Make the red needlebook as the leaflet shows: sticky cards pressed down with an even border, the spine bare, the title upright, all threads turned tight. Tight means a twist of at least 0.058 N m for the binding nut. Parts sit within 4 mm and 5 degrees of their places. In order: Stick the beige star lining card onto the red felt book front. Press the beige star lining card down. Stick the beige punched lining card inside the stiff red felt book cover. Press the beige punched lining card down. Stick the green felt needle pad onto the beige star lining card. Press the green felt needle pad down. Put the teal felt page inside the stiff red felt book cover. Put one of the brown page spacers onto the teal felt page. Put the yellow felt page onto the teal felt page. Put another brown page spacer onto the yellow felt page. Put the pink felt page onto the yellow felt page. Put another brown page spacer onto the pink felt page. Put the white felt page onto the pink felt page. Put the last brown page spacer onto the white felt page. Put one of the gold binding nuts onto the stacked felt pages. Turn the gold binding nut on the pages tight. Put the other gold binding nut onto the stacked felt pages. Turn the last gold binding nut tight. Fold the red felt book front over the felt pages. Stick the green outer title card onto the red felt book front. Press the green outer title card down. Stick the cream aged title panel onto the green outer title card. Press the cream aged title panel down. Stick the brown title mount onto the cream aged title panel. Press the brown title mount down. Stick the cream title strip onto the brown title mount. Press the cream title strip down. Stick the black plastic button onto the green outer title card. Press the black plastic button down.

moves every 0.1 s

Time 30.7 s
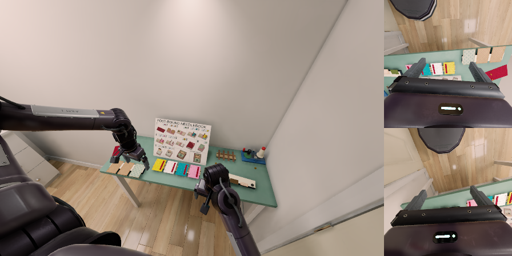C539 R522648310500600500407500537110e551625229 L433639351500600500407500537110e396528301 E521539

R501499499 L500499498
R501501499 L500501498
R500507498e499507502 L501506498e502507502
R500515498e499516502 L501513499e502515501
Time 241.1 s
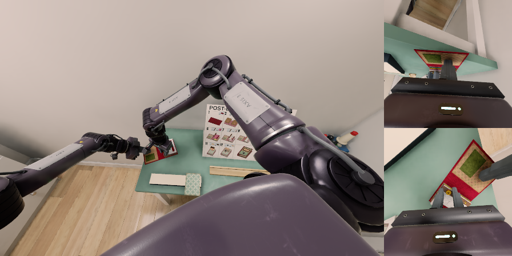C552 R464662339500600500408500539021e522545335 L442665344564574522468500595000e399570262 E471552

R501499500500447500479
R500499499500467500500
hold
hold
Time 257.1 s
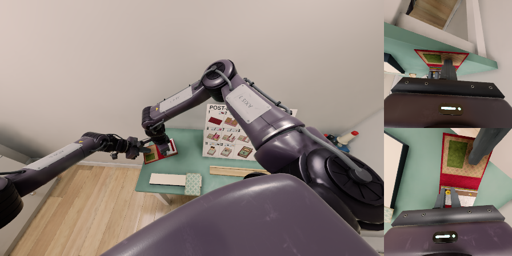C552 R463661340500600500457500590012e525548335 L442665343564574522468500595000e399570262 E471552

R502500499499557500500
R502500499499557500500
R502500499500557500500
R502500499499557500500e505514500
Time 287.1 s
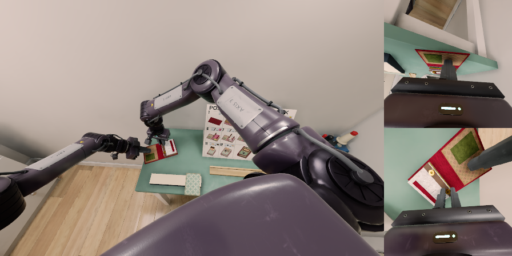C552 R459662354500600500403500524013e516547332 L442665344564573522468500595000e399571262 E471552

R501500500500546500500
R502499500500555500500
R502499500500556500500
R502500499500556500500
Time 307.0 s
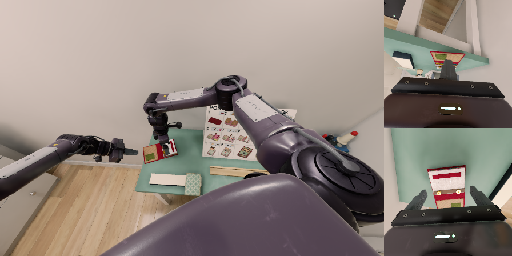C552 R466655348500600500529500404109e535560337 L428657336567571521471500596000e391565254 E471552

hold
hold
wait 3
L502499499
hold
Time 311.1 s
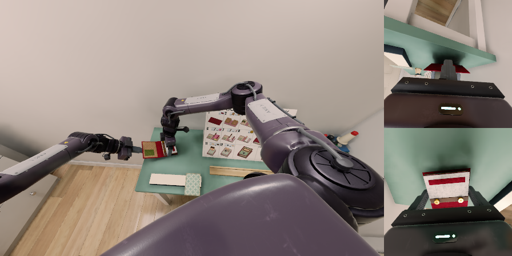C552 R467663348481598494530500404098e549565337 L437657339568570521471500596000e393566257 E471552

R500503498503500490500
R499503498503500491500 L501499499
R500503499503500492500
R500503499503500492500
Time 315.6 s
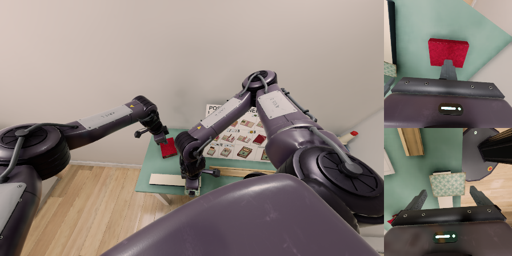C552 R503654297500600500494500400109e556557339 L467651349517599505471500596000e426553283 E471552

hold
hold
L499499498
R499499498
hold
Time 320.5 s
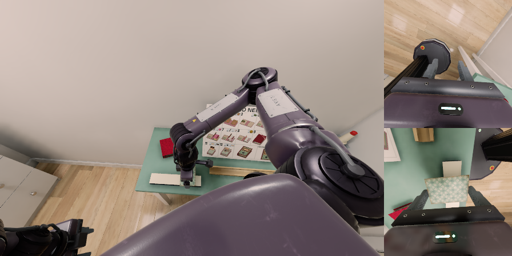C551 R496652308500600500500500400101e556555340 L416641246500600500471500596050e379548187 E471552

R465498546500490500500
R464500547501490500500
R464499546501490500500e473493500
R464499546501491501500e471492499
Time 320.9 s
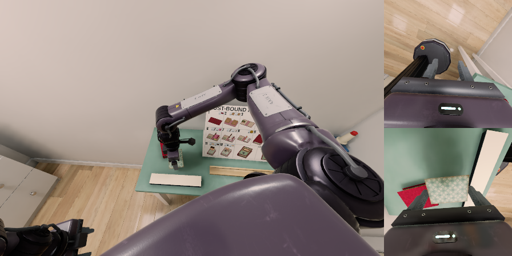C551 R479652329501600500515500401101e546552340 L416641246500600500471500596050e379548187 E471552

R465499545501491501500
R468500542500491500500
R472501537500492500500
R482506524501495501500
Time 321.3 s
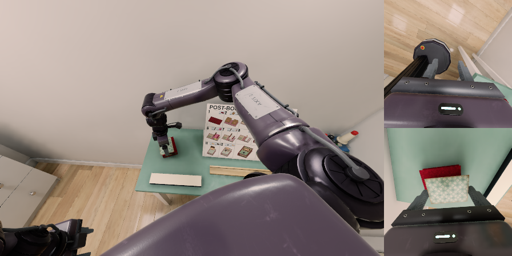C551 R466652346501600499528499404101e533551338 L416640246500600500471500596050e380548187 E471552

R492508511501498501500
R499506504
hold
hold
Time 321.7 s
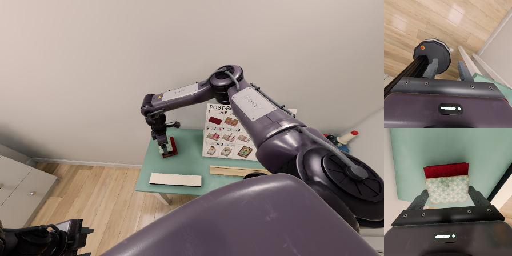C551 R464654348500600500529500404101e530552337 L416640246500600500471500596050e380548187 E471552

hold
R508504502
R514507504
R512507503
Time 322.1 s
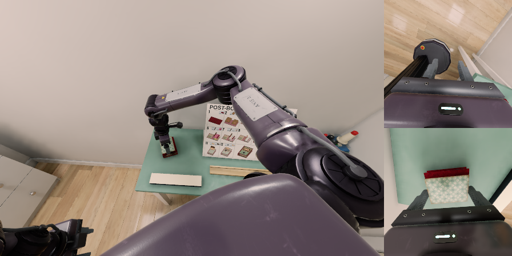C551 R468656349500600500529500404101e532553338 L416640246500600500471500596050e380548187 E471552

R507506501
R503505500
R501504500500500500510
R501502500500500500507
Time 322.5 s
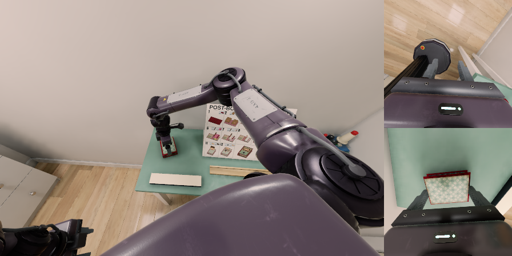C551 R468659350500600500529500404101e533554338 L416640246500600500471500596050e380548187 E471552

R501500499
hold
hold
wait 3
R502498500
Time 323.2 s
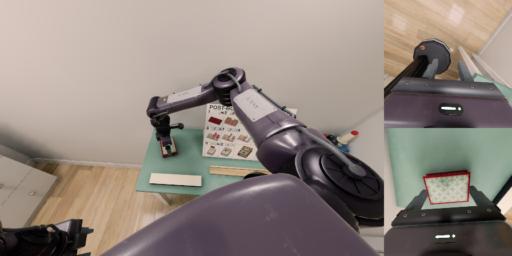C551 R468659350500600500529500404108e533554338 L416640246500600500471500596050e380548187 E471552

R503497500500500500462
hold
hold
hold
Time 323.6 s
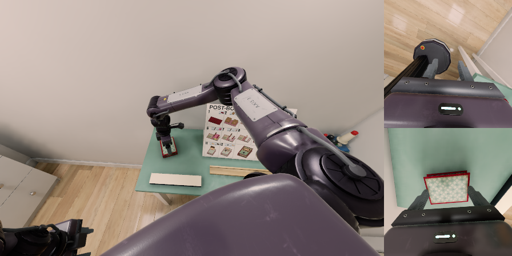C551 R469658350500600500529500404091e533554338 L416640246500600500471500596050e380548187 E471552

hold
hold
hold
R501501500
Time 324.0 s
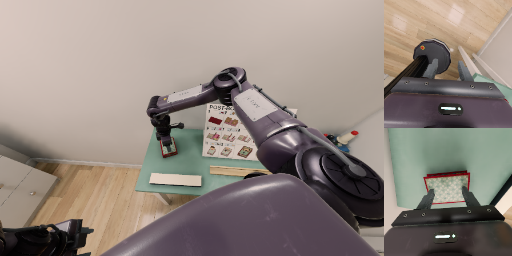C551 R469658350500600500529500404070e533554338 L416640246500600500471500596050e380548187 E471552

R501503500
R502504499
R502503499
R502504499
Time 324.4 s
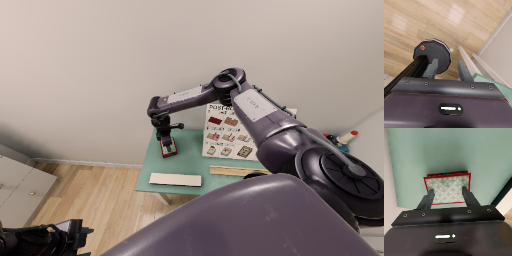C551 R469659350500600500529500404070e533555338 L416640246500600500471500596050e379548187 E471552

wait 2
R502501499
R502497499
R504486498e501488501
R508475496500498500496e510482502
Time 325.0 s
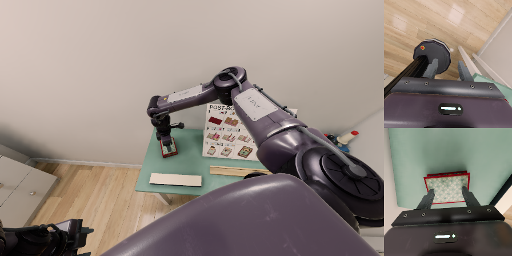C552 R469657349501600500529500404070e534553338 L416640246500600500471501596050e380548187 E471552

R527480489500494501500
R547492481500491500500
R557497478500489500500
R558499477500488500500
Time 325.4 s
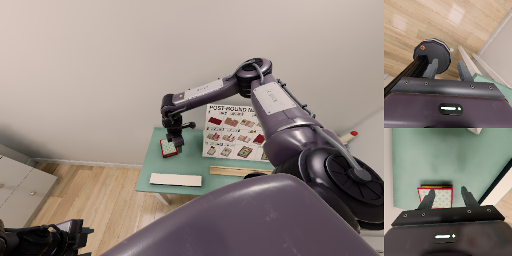C551 R486652343500600500541500409066e552548340 L416641246500600500471500596050e379548187 E471552

R559500477500487500500e551493494
R558500476500487500500e552494490
R558499476500487499500e553497485
R558499476499488499500
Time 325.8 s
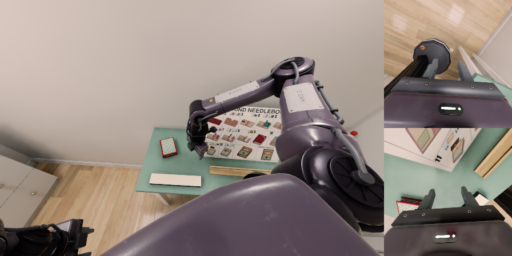C551 R512652332500600501558501419066e576547335 L416641246500600500471500596050e379548187 E471552

R558500476499488500500e560507471
R559500477500488500500e563510460
R560499479500488500500e562510448
R561498482500487499500
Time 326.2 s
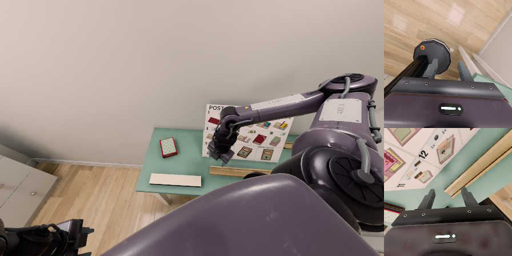C551 R537652322499600500572501431066e604549316 L416641246500600500471500596050e379548187 E471552

R561498485500487499500
R561497487500488500500
R562496489500488500500
R563496492500487499500
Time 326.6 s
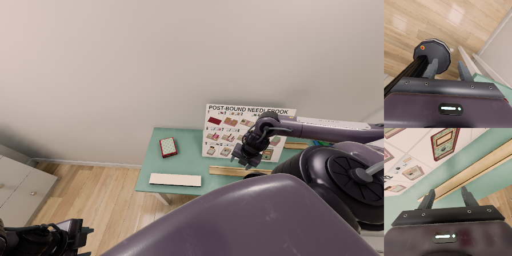C551 R564650316499600500584501446066e622551281 L416640246500600500471500596050e379548187 E471552

R563496493500487499500
R562495494500487499500
R562495494500487500500e497490452
R562495494500487500500e495491461
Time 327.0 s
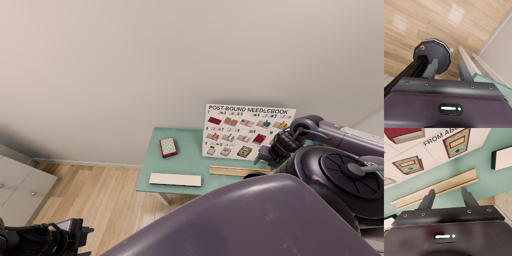C551 R592649313500600500593500464066e623547255 L416641246500600500471500596050e379548188 E471552

R562495494501488499500e495491473
R561495494501488499500e495489482 Le500500500
R556496494500488500500e497488491
R550495495500489500500e498493495
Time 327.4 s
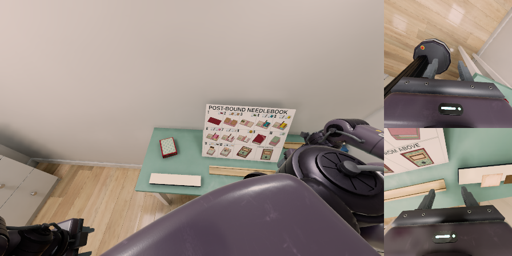C551 R619647310500600500598500481066e621542246 L416641246500600500471500596050e378548188 E471552

R536496497500492499500
R523498497500495499500
R510499498
R502499499
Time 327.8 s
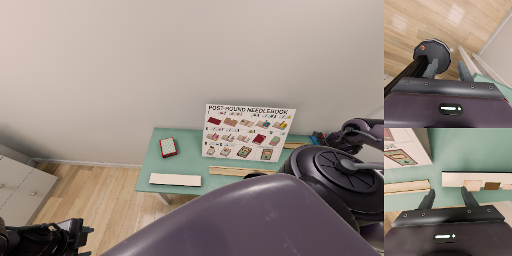C551 R630646309500600500599500490066e621541246 L416641246500600500471500596050e378548188 E471552

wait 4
R499500499
hold
hold
R499499499
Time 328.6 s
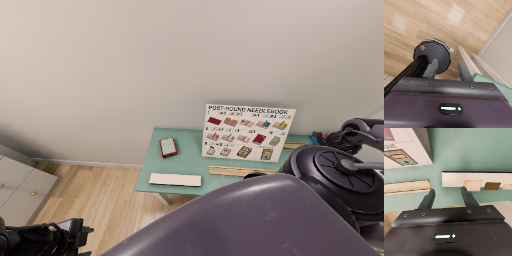C551 R630646309500600500599500490066e621541246 L416641246500600500471500596050e378548188 E471552

hold
hold
B499496495
B495486482
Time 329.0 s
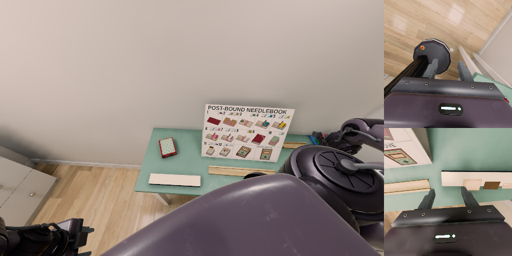C551 R630645310501600500599499490066e621541247 L416641246501600500471500596050e379548187 E471552

B490474469
B489470464
B491476472
B496489488
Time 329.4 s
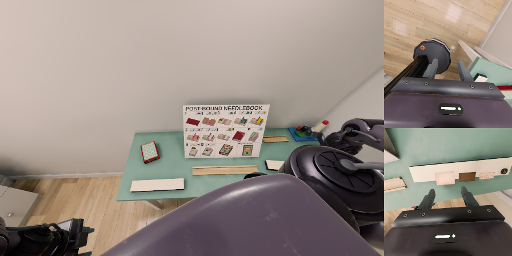C552 R629647309499600500599501490066e617541245 L414640246499600499471500596050e374548187 E471552

hold
hold
hold
hold
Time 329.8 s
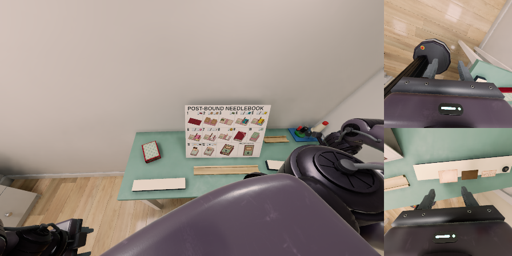C551 R630645310501600500599499490066e623540246 L416641246501600500470500596050e381549188 E471552

hold
hold
hold
hold
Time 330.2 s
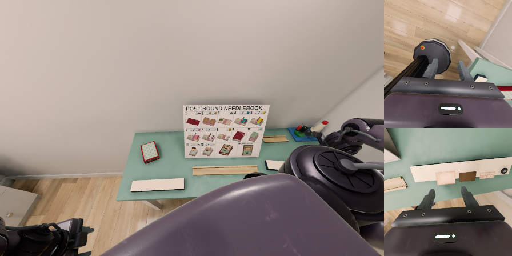C551 R630646309500600500599500490066e620541246 L415641246500600500471500596050e377548188 E471552

hold
R499508499
R500517499
R500517500
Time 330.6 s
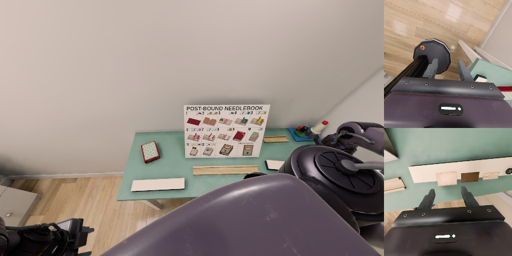C551 R630651309500600500599500490066e621542247 L416641246500600500471500596050e378548188 E471552

R501513499
R500506498
hold
R499499499
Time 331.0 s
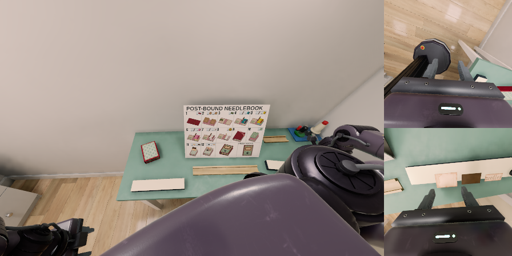C551 R630653309500600500599500490066e622543248 L416641246500600500471500596050e378548188 E471552

hold
R500501499
R499508499
R497515500e501510502
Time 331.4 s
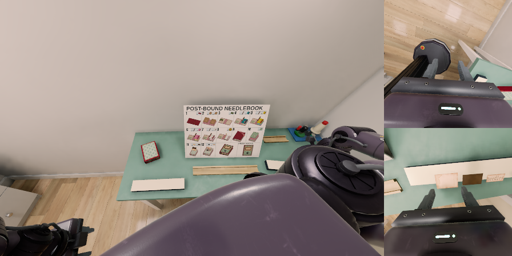C551 R629656309500600500599500490066e622543249 L416641246500600500471500596050e378548188 E471552

R497515500e501510503 Le500500500
R499512500501500500500
R500510499
R499509499
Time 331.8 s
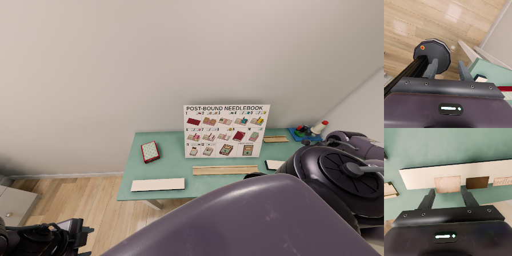C551 R629661310500600500599500490066e622546251 L416641246500600500471500596050e378548188 E471552

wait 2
R500499499
hold
R500499499500500500490
hold
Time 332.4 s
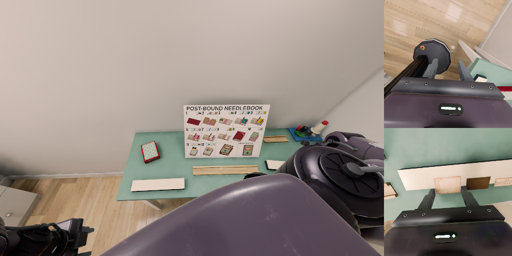C551 R629662310500600500599500490066e622547251 L416641246500600500471500596050e378548188 E471552

hold
hold
hold
hold
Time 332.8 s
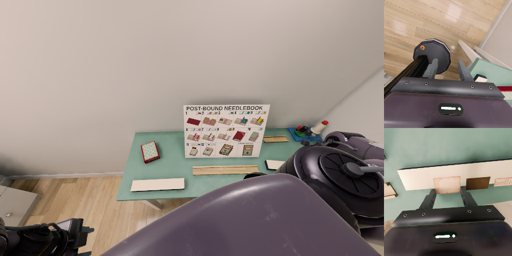C551 R629662310500600500599500490061e622547251 L416641246500600500471500596050e378548188 E471552

R499500499500500500493
hold
hold
R500487499500500500504
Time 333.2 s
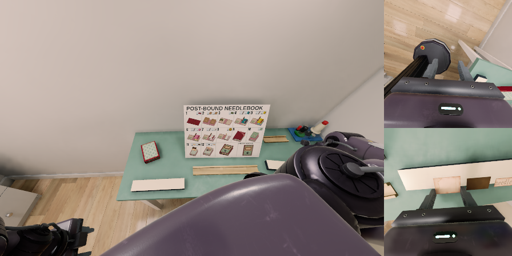C551 R629662310500600500599500490061e623547251 L416641246500600500471500596050e378548188 E471552

R497475498
R480474495500499500500e496492485
R461481494500497500500e497496487 Le500500500
R448489493500496500500e498499492
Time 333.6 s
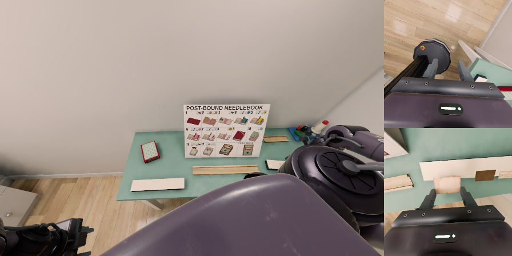C551 R617652309501600501600499493061e621543246 L416640246500600500471500596050e378549188 E471552

R442497493500496501500e500502500
R440501493500496501500e502505507
R440500493500496500500e504505515
R441500493500495500500e506508524
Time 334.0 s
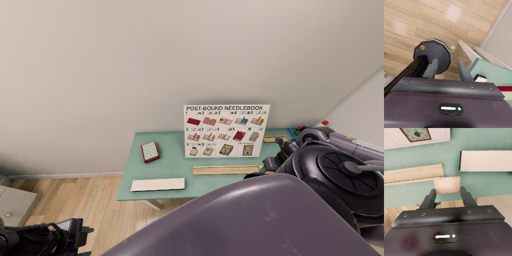C551 R590652306501600501600499499061e622545249 L416641246500600500471500596050e378548188 E471552

R441500493500495501500e506508533
R441500492500496501500e505509544
R442500492500496501500e501511557
R445499493500496500500e495511569 Le500501501
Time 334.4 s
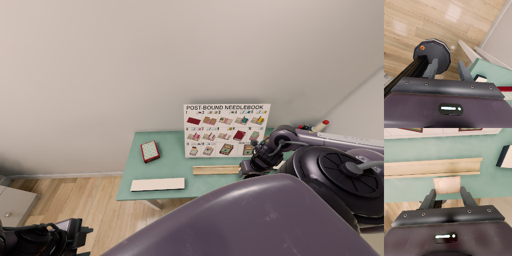C551 R564651303500600500600500506061e624547269 L416639246500600500471500596050e379548188 E471552

R449499493499496500500e486509578
R452499496500497500500
R454501496500497500500
R454500498500496501500
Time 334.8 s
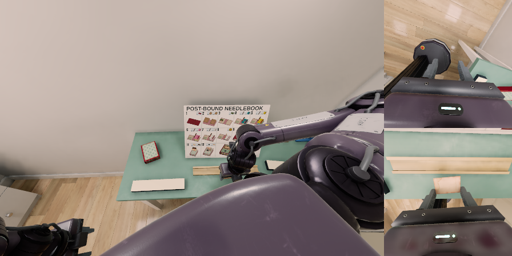C551 R543652301501600501599499512061e612551306 L416641246500600499471501596050e379548188 E471552

R451499501499496501500
R449499505499496500500
R447499510500496500500
R445499514500496501500
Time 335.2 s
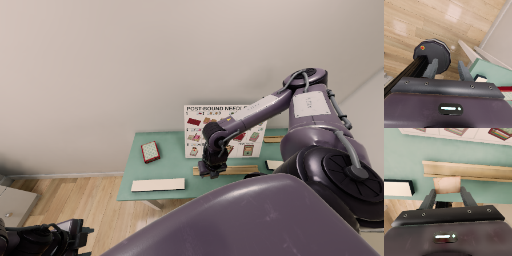C551 R520652305501600500598499518061e584552332 L416641246500600500471500596050e379549187 E471552

R445499519500496501500
R446500523500495500500
R446500524500495500500
R447499525500496501500e454496506
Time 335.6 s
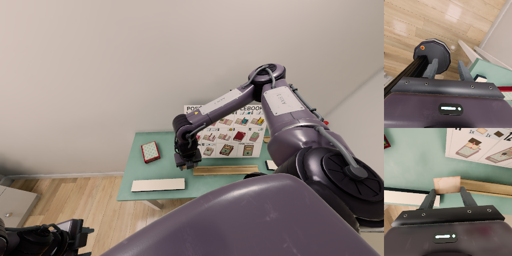C551 R495652316501600500597499525061e560552339 L416641246500600500471500596050e379549187 E471552

R447499525501496501500e456497503
R447499526501495501500e454500499
R448499525500495501500
R448499525500496501500
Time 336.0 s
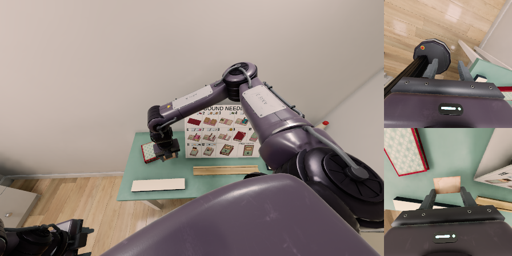C551 R471652328500600500595500531061e540551339 L416641246500600500471500596050e379549187 E471552

R448499525501496500500
R448499526501496500500
R452500524500496501500
R457501522500496501500
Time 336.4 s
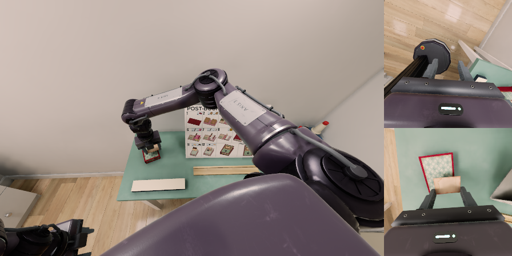C551 R449652339501600499593500537061e519553333 L416641246500600500471500596050e380548187 E471552

R470503517
R485506509501499501500
R495506504
hold
